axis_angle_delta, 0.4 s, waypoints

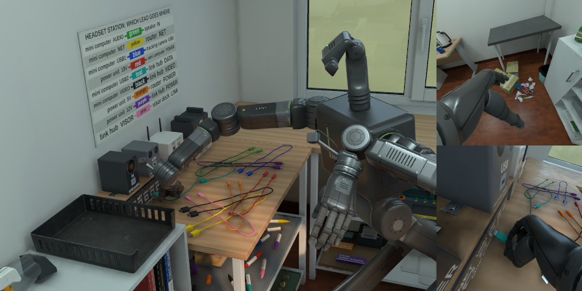R 585 -430 11, 29 -28 -91, -71 -70 -2, 0, tips 17 39 107, 19 54 109, 6 46 62, -10 44 55, -22 42 51. L 397 339 270, 35 -21 -91, -52 -85 0, 96, tips 15 12 123, 21 -106 124, 4 -106 125, -13 -107 122, -28 -104 102. Base. Camera 935 1231 907, -31 -87 -38, -93 35 -6

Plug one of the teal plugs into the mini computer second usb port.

right position: 0.4 -0.4 0.1; thumb: 0.2 1.5 -1.0; index: 0.3 -1.6 -1.1; middle: 0.0 0.0 0.0; ring: 0.0 0.0 -0.1; little: 0.1 0.0 0.0
left position: 0.0 0.0 0.0; middle: 0.0 0.0 0.0
base: 0.0 0.0 0.0
